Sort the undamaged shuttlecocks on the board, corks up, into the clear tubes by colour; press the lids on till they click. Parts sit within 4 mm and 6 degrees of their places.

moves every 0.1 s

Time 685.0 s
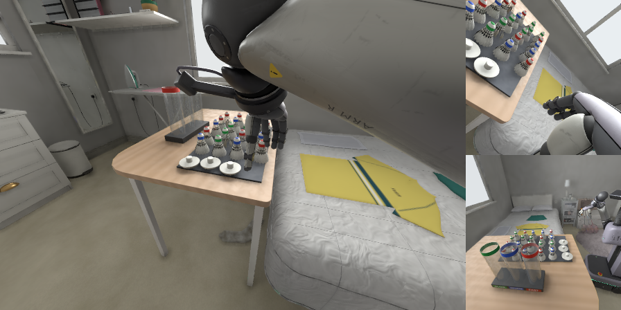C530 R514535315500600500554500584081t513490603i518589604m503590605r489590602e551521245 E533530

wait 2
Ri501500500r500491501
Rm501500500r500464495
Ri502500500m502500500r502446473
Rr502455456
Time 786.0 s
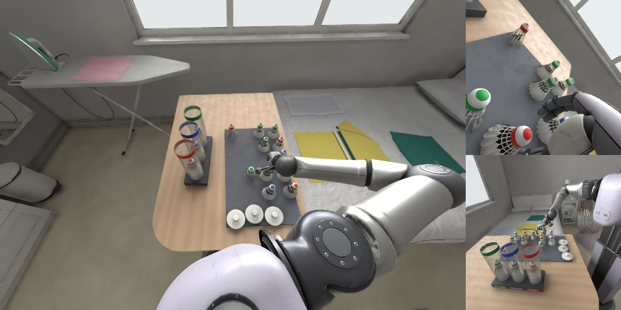C557 R543654335500600500508500600050t513508605i520571605m505571605r491534555e601575280 E479557

hold
R499500501
hold
hold
hold
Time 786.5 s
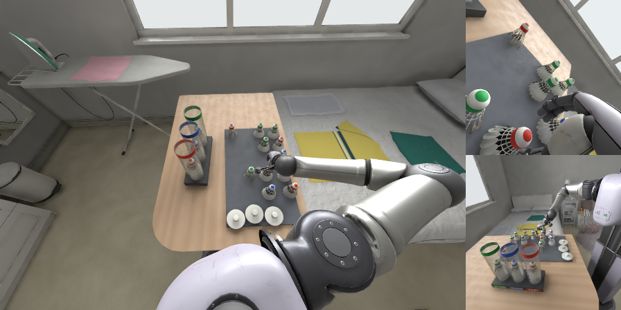C557 R543654336500600500508500600050t513508605i520571605m505571605r491534555e600575281 E479557

R499509499t500505500i500496500m500496500
R499519499i500495500m500495500
R499525499t500506500m500495500
R500524499t500504500i500495500m500495500
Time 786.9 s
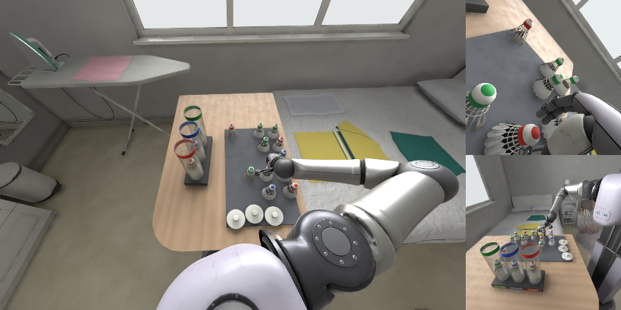C557 R543660336500600500508500600041t513513605i520566605m505566605r491534555e599576283 E479557

R499516500t500504500i500495500m500495500
Rt500504500i500495500m500495500
R499503499t500504500i500495500m500495500
Rt499504500i500495500m500495500
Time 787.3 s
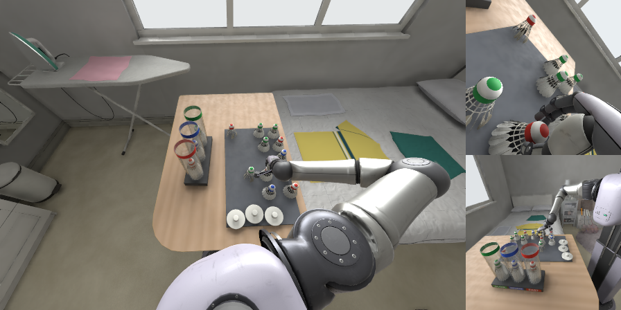C557 R543663336500600500508500600030t513517605i520560605m505560605r491534555e598577285 E479557

Rt499504500i500495500m500495500
Rt500504500i500495500m500495500
Rt500505500i500495500m500495500
R499497500t500505500i500495500m500495500
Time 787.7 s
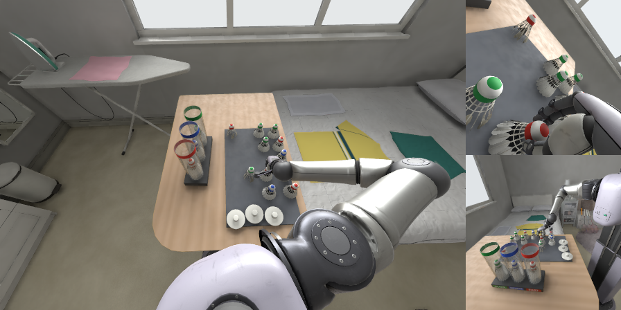C557 R543663336500600500508500600022t513521605i520555606m505555606r491534555e598577285 E479557

R499488500500499500500t500501500i500498500m500499500
R497475501500497500500t500503499m500499499r500500499
R494457502500493500500
R490443503500490500500
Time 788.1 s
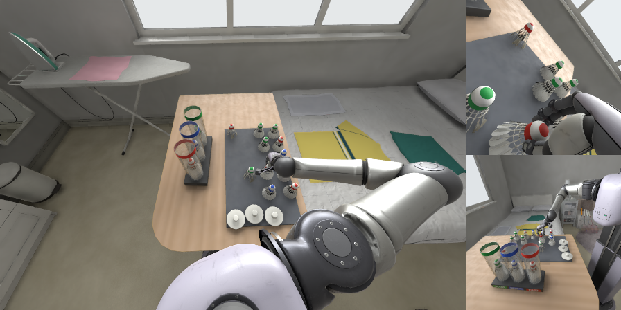C557 R542655336500600500504500600022t512520605i520554606m505555605r491534554e600575282 E479557

R484434504500487500500r500500499
R478431505500485500500
R471431507500484500500
R465433509500484500500
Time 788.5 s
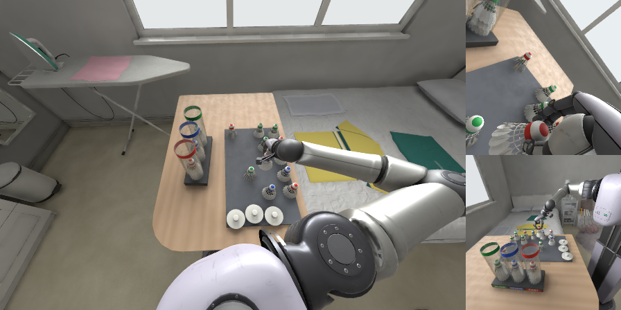C557 R535634338500600500488500599022t512521605i520555606m505555605r491534554e602573277 E479557

R459437509500484500500
R454440510500484499500
R449445509500484499500
R444449509500484500500e474489546
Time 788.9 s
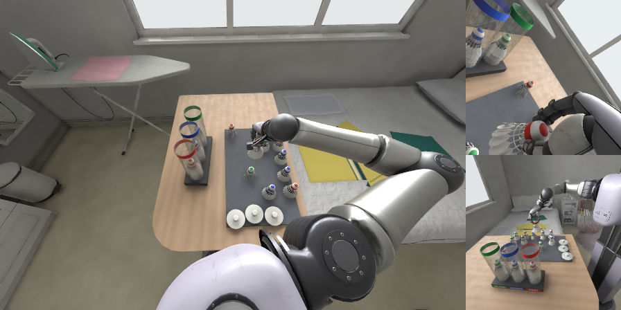C557 R522615341500600500472500596022t512521605i520555606m505555605r491534554e598571286 E479557

R440453508500484500500e468489548
R436458506500484500500
R433463504500484500500
R430467502500484500500
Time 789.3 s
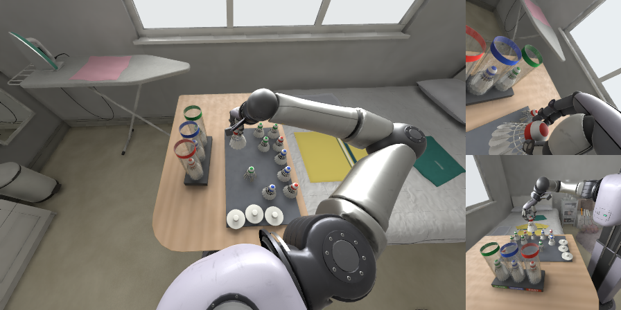C557 R502602343500600500456500590022t512521605i520555606m505555605r491534554e587567301 E479557

R428472499500484500500
R427477495500484500500e446486537
R426483490500484501500e443491533
R426489486500484501500
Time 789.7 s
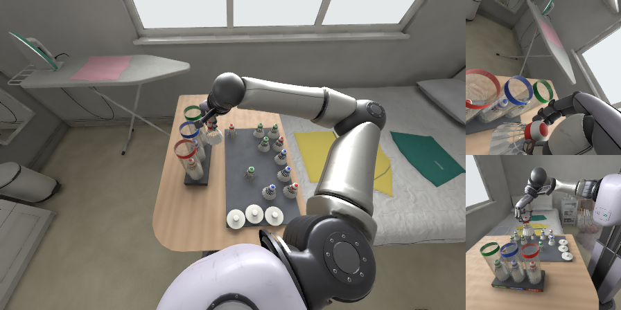C557 R480595342501600500441501580022t512521605i520555606m505555605r491534554e570562313 E479557

R429495482500485501500
R435499479500487501500
R447502481
R460503484501495500500
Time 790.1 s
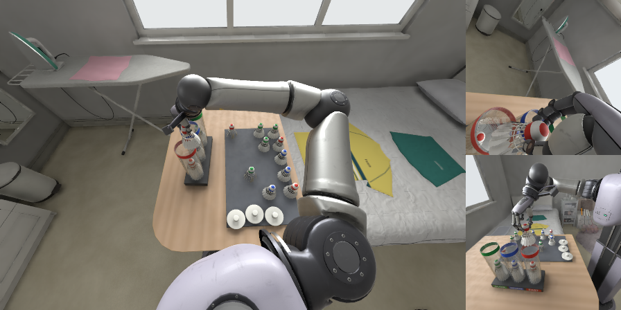C557 R461595336500600499431501572022t512521605i520555606m505555605r491534554e554560319 E479557

R475505490
R487507494
R495506497
hold
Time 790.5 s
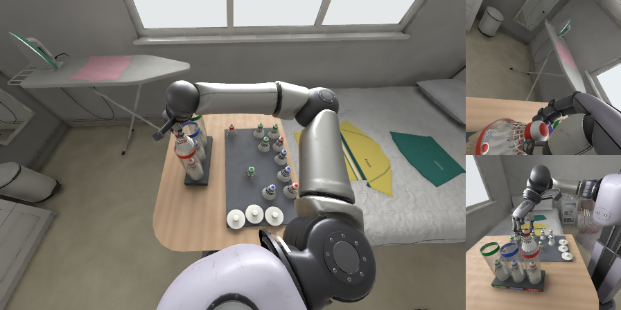C557 R456597335500600500430500571022t512521605i520555606m505555605r491534554e548560321 E479557

hold
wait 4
R500500498
hold
hold
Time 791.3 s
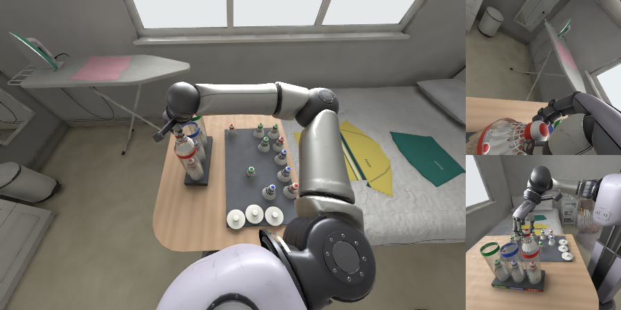C557 R456597335500600500430500571022t512521605i520555606m505555605r491534554e548560321 E479557

hold
R498500498
R497502498
R497503498
R498505498
